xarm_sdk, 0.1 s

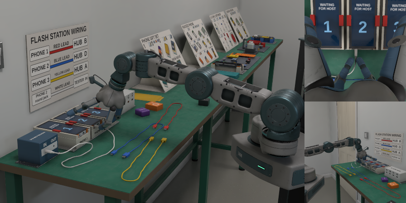R 533 -392 66, 25 -30 -92, -96 4 -28, 125, tips 0 -126 136, 128 0 134, 0 18 158, -18 0 157. Base. Camera 1118 1113 645, -45 -84 -29, -89 46 3
arm.set_servo_cartesian([533.5, -391.7, 65.7, -163.3, -16.3, -97.3])
arm.set_gripper_position(663)
arm.move_thumb(0.0, -126.4, 135.6)
arm.move_index(127.7, 0.0, 134.4)
arm.move_middle(0.0, 17.6, 157.9)
arm.move_ring(-18.3, 0.0, 157.5)
base.move(0.0, 0.0, 0.0)

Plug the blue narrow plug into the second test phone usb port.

arm.set_servo_cartesian([528.5, -386.1, 79.1, -159.3, -19.4, -93.6])
arm.set_gripper_position(662)
arm.move_thumb(0.0, -125.8, 135.3)
arm.move_index(128.0, 0.0, 134.2)
arm.move_middle(0.0, 17.5, 157.9)
arm.move_ring(-18.2, 0.0, 157.5)
